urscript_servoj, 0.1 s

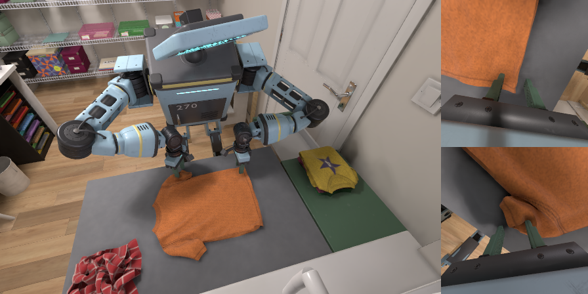R joints 120 32 -122 140 -118 70 54, 295 -132 780, 6 1 -100, 85 -52 4, 44. L joints 100 43 -100 135 60 -84 5, 335 150 775, 8 -1 -100, -100 0 -8, 42. Torso joints 386. Base. Camera 900 -72 1553, -67 15 -73, 22 98 0
servoj([2.0879, 0.5610, -2.1286, 2.4390, -2.0571, 1.2260, 0.9510]) # right
rq_move(152) # right
servoj([1.7503, 0.7502, -1.7528, 2.3562, 1.0438, -1.4603, 0.0862]) # left
rq_move(157) # left
set_torso([0.386])
set_base([0.000, 0.000, 0.0000])

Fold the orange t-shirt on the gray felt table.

servoj([2.0892, 0.5628, -2.1282, 2.4378, -2.0556, 1.2244, 0.9473]) # right
servoj([1.7509, 0.7473, -1.7517, 2.3539, 1.0456, -1.4609, 0.0869]) # left
rq_move(156) # left
